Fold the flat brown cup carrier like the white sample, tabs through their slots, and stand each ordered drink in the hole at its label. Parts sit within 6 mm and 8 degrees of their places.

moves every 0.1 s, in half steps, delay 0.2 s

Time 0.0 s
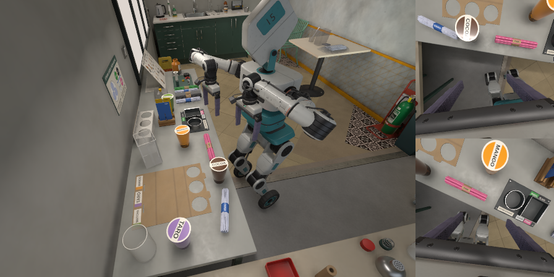C542 R500664494500600500454500589128e479608566 L542658433500600500453500588128e593608381

hold
B500500503
B500500509
B500500518
B500500528
R501500498 L501500498 B500500537
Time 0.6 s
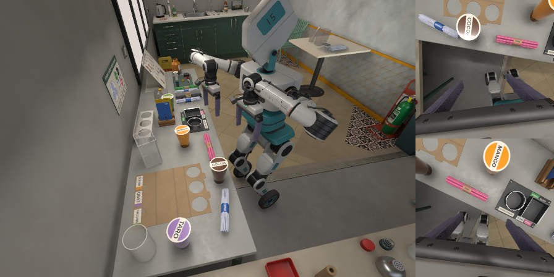C542 R500664492500600500451500587128e477608562 L545658432500600500451500587128e597608381

B500500546
B500500553
B500500559
B500500565
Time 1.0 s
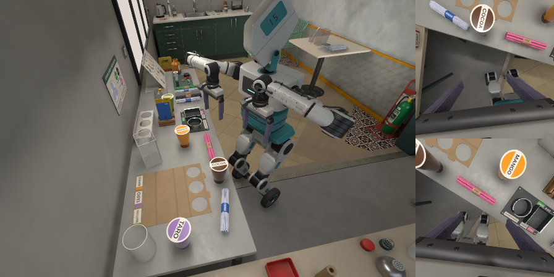C542 R504664480500600500440500580128e471608546 L556658426500600500439500580128e615608383

R501500498 B500500571
L503500500 B500500575
B500500577
B500500579
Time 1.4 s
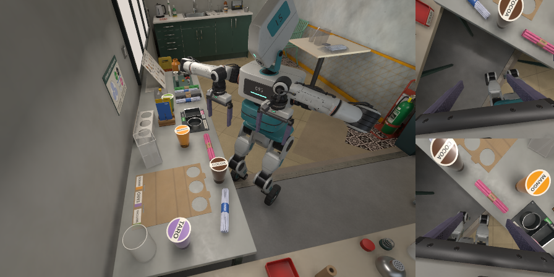C542 R513664462500600500424500565128e467608520 L575658421500600500424500565128e642608391

B500500580
B500500580
B500500578
B500500575
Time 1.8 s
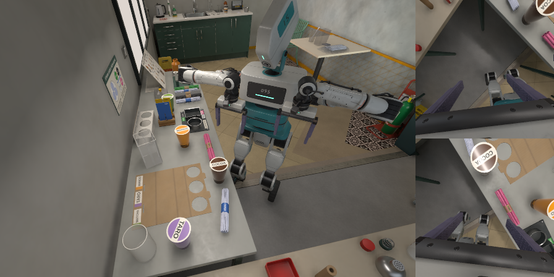C542 R528664444500600500411500545128e469608489 L598658420500600500410500544128e671609407

B500500572
B500500567
B500500562
B500500555
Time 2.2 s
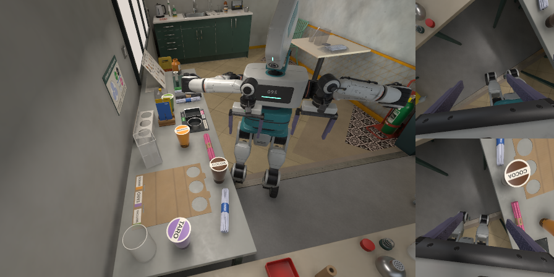C542 R545664432500600500403500524128e477608463 L619658423500600500403500523128e692609427

B500500548
L498500499 B500500540
R497500500 B500500531
B500500522
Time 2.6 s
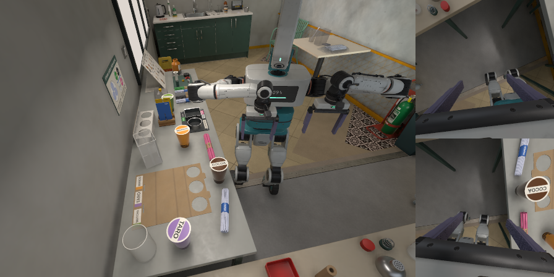C542 R558664426500600500400500509128e486608446 L632658429500600500400500508128e704609443

L497500500 B500500513
B501500505
B508500500
B519500499
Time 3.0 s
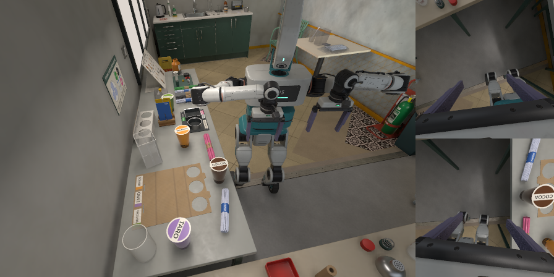C542 R561664424500600500400500504128e489608441 L636658430500600500400500504128e706608448

B530500500
B541500500
B550500500
B557500500
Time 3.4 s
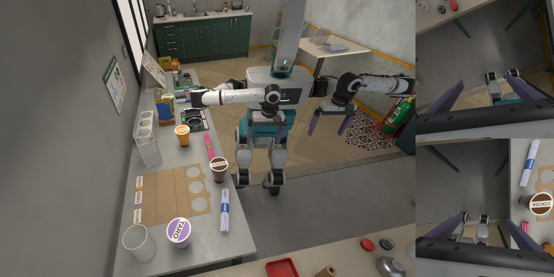C542 R561664412500600500400500504128e488608429 L635658418500600500400500504128e706608436

B561500500
B564500500
B564500500
B563500500
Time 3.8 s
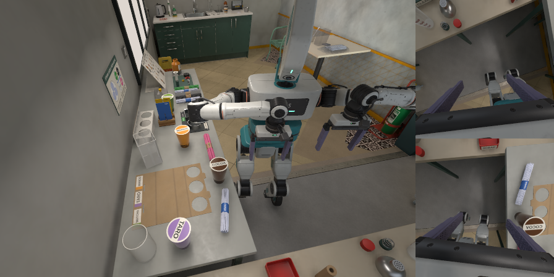C542 R560664385500600500400500504128e487608403 L634658392500600500400500504128e705608409

B559500500
B554500500
B546500500
B536500500
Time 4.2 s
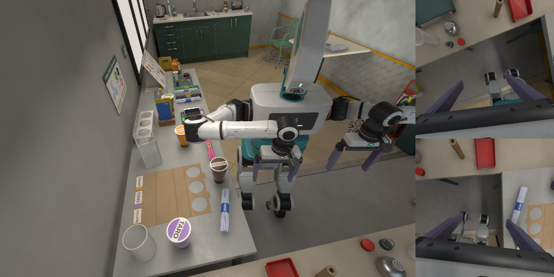C542 R559664359500600500400500504128e486608376 L633658365500600500400500504128e704608383

B526500500
B515500500
hold
hold
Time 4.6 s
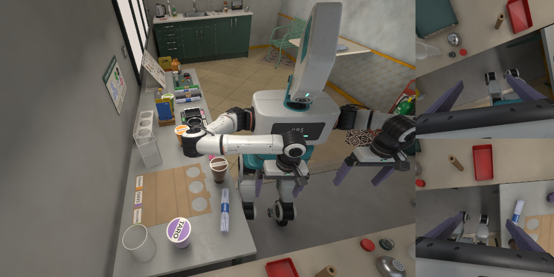C542 R558664346500600500400500504128e486608364 L632658352500600500400500504128e703608370

B500500500
B501500496
B501500489
B501500480
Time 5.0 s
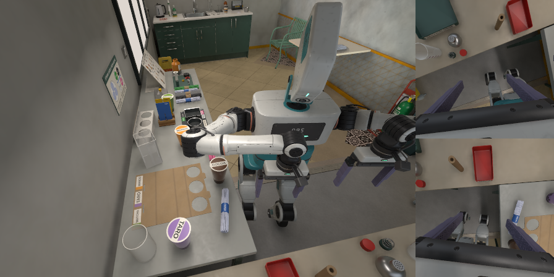C542 R558664347500600500400500505128e485608364 L632658352500600500400500504128e703608370

B501500471
L498500499 B500500462
B500500454
R499500502 B500500446
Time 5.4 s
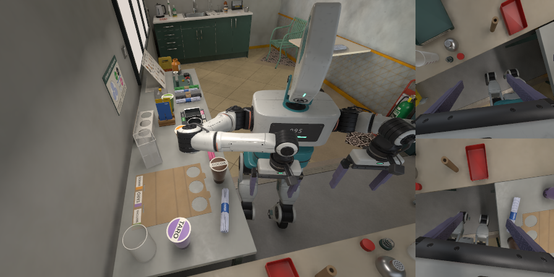C542 R550664349500600500401500513128e480608373 L625658349500600500401500513128e697608360

R497500500 B500500440
B500500434
B500500430
B500500426
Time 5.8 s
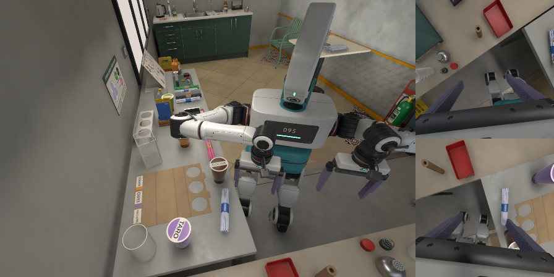C542 R535664358500600500405500531128e470609394 L608658344500600500405500531128e681608342

L498500499 B500500423
B500500420
L499500502 B500500420
B500500421
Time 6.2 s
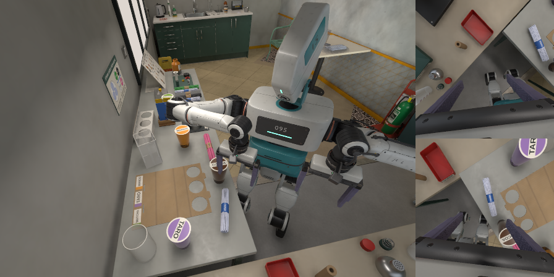C542 R519664372500600500415500552128e464609423 L586658341500600500415500552128e657608322

B500500422
B500500424
B500500428
B500500433
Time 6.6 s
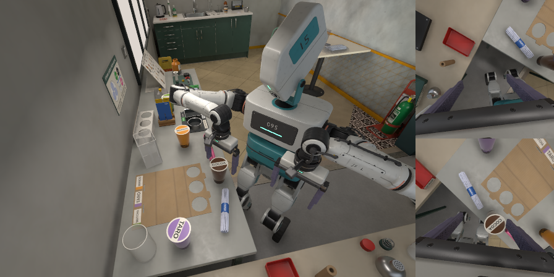C542 R506664391500600500430500571128e465609453 L564658345500600500430500571128e628608309

B500500438
L501500498 B500500444
B500500451
B500500459
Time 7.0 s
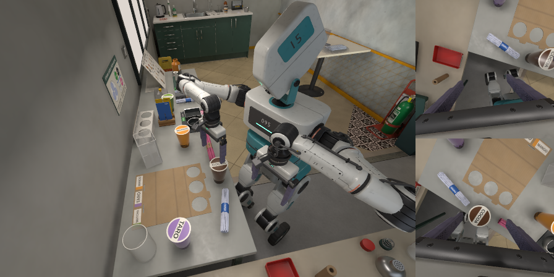C542 R499664408500600500445500583128e470609476 L547658351500600500445500583128e603608304

B500500468
R501500498 B500500477
B500500485
R501500498 L503500500
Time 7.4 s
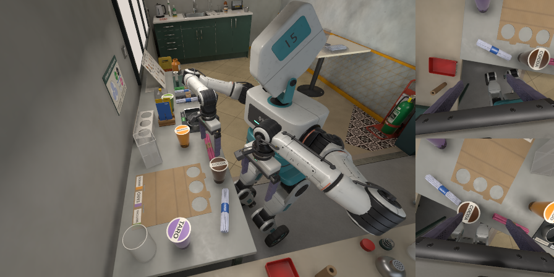C542 R497664417500600500454500589128e475609488 L539658356500600500454500589128e589608303

hold
hold
hold
hold
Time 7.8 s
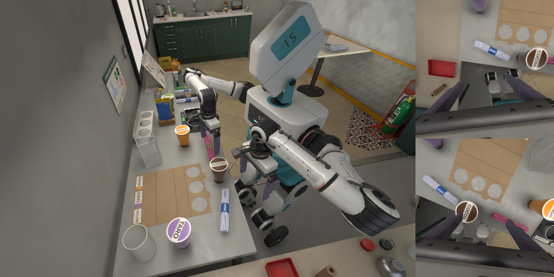C542 R497664418500600500455500589128e476608489 L538658356500600500454500589128e588608303

R481508509500506500487 L488502506496514502496
R461516516500510500466 L476502513489528505489
R444524524500514500500 L464504519485538507500
R434528527500518500460 L458504521485546507483
R433532525500518500460 L455504522485548507500
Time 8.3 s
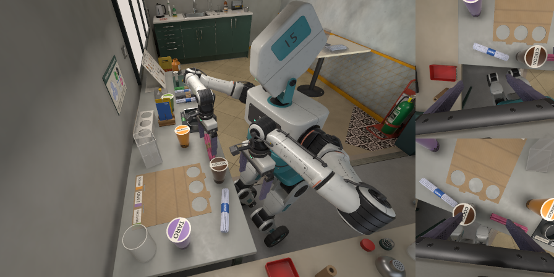C542 R489667421500600500461500592114e476612494 L534658359496600494471505596117e582607305

R435536525500516500467 L455504522484548508493
R442542522500516500500 L456504523483550510500
R452550519500514503494 L455504525484550508493
R465558514500510503500 L455504525484548508500e466490523
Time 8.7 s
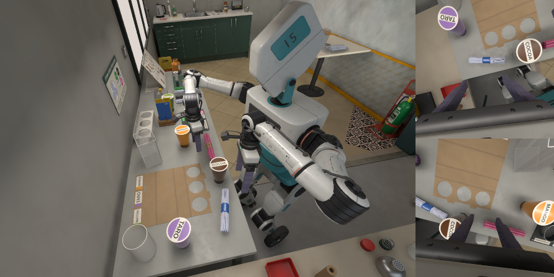C542 R475675426501600500474500596059e476618501 L524659363487598485508517598103e571605310

R476560510500506500500 L455504525484548508494
R487558505 L455502525484548508500
R493558503499502502500e499520504 L454504526484548508493
R497556500e499518504 L454504526484548508500
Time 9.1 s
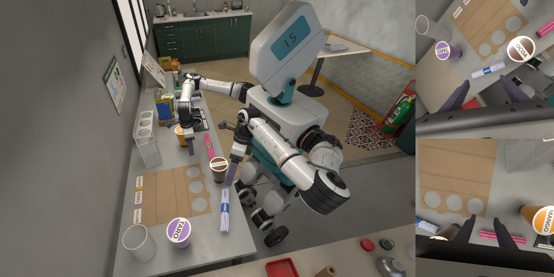C542 R469688429501600500479500598053e475624503 L514660369474595480542530586091e563604315

R500554500e499518502 L454504526484548508493
R500556500500500500500 L454506526484548508500
R500554500 L456508527484548508493
R500544500 L456510527486548510500
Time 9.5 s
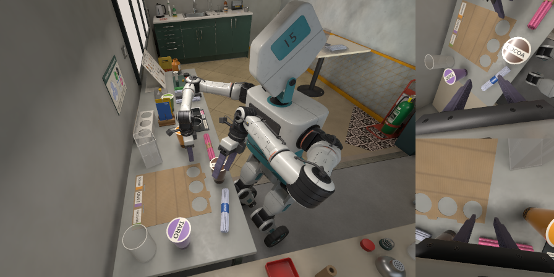C542 R469699429500600500479500598053e475628504 L505661374463591480565541565077e558605319

R500532500 L457514529486548510494
R500516500 L459526527484546508500
L464538523485540507500
R500500500 L480546515492524504500e491522499
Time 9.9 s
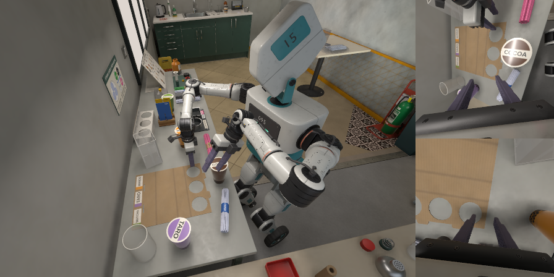C542 R469708429500600500479500598053e475631503 L495664380451586485580551532064e555609320

L494542505e496518495
L500526500502502501500e500512497
hold
hold
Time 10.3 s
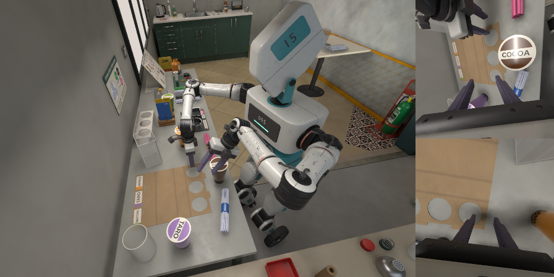C542 R469708429500600500479500598053e475631503 L491673383447584489582554517064e553612320

hold
R500514497500500500494
R498526496500500500493 L500500500
R500530497
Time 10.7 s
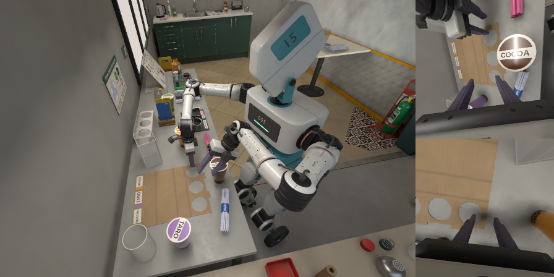C542 R469708429500600500479500598053e475632503 L491673383447584489582554517064e553613320

R498528499
R498522499
R500514500
R501508498
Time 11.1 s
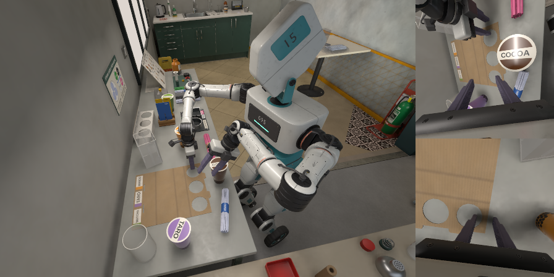C542 R468715428500600500479500598046e475634502 L491673383447584489582554517064e553613320

hold
hold
R502506501
R502504501500500500497
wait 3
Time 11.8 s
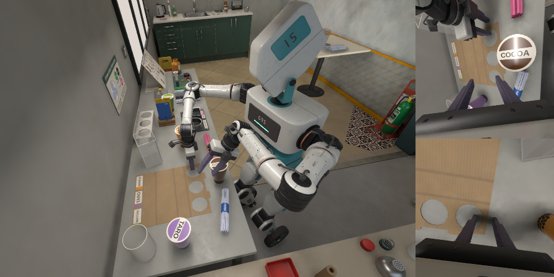C542 R468715428500600500479500598046e475634502 L491673383447584489582554517064e553613320

R500504500500500500497
hold
R500504500500500500497
hold
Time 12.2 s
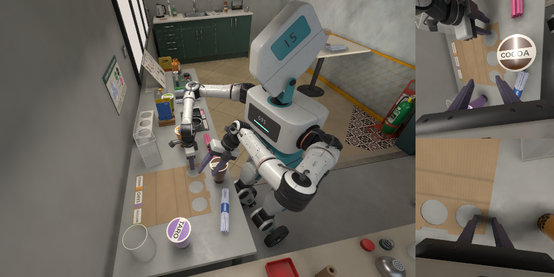C542 R468715428500600500479500598042e475634502 L491673383447584489582554517064e553613320

R500504500500500500497
hold
R500504500500500500497
hold
